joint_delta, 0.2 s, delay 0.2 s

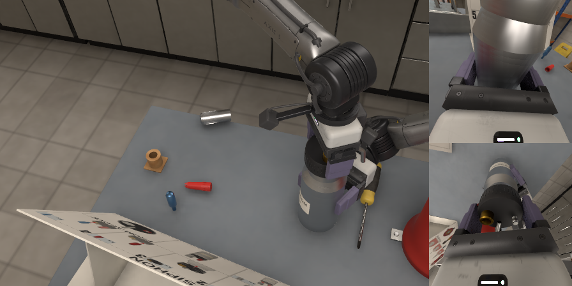R joints 108 15 -112 75 111 -79 -68, 607 -60 220, 0 1 -100, -85 -53 0, 75. L joints 85 11 -126 94 -28 -65 -50, 605 -59 91, 88 -47 -1, -47 -88 0, 79. Torso joints 283. Camera 1090 -32 843, -56 -27 -78, -33 94 -9

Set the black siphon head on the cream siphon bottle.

R494498496505487508508491 L500500500500500500500487
